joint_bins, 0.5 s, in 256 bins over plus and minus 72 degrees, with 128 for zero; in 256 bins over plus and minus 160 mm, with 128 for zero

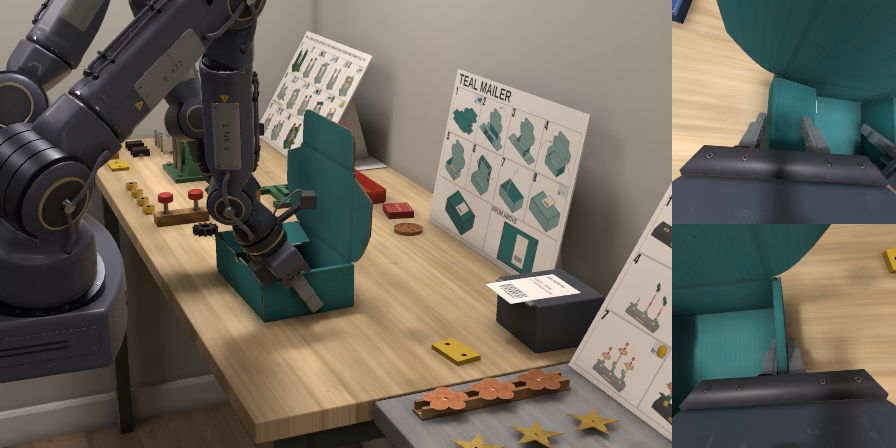R joints -29 60 -8 119 44 -31 -28, 461 -42 22, 55 4 -83, 7 -100 0, 9. L joints -8 38 -11 130 11 -18 -9, 447 169 75, 51 -13 -85, 6 -98 19, 50. Torso joints 570. Base. Camera 5 -1393 640, 33 89 -33, 94 -34 0

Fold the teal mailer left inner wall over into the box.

128 128 128 128 128 128 128 1 118 147 121 128 140 105 123 116 128 128 128 128
